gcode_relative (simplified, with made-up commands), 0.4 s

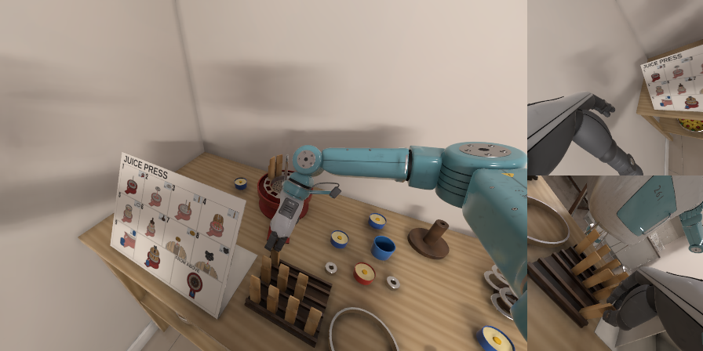R 430 -177 964, 15 13 -98, -67 74 0, 11, tips 15 33 124, 21 59 126, 4 60 126. L 430 387 1268, 0 0 -100, -100 0 0, 96, tips 15 12 123, 21 -106 124, 4 -106 125. Base. Head -20 37. Camera 133 -30 1428, 75 -27 -60, -34 -94 0

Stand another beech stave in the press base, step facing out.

T1 G91 G1 X-0.2 Y0.1 Z-4.7 A0.0 B0.0 C0.0 S0.0
T1 M100 (thumb) 0.1 2.2 0.2
T1 M100 (index) 0.1 -4.1 -0.2
T1 M100 (middle) 0.0 -3.1 -0.3
